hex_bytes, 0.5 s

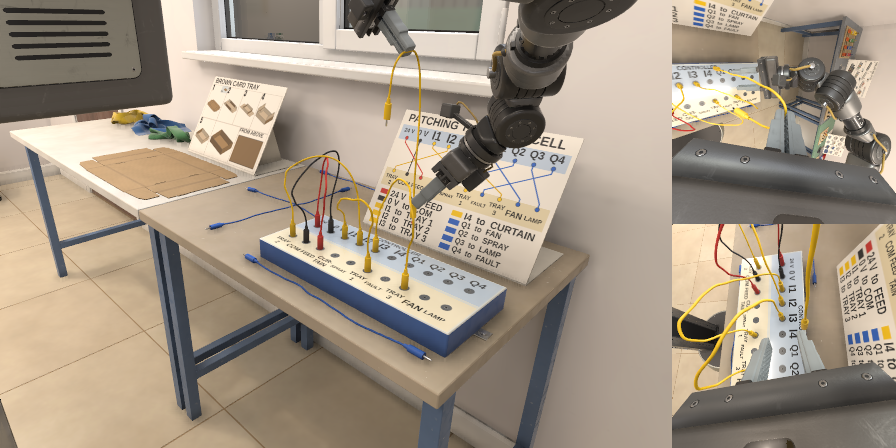R 163 291 789, -53 77 36, 57 0 82, 36. L 116 40 835, 51 70 -51, 36 -71 -61, 2. Base. Camera 1208, 1 40 92, 100 -1 0

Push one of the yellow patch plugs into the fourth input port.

800800800800800800AC062984E899800800800FF2800800800
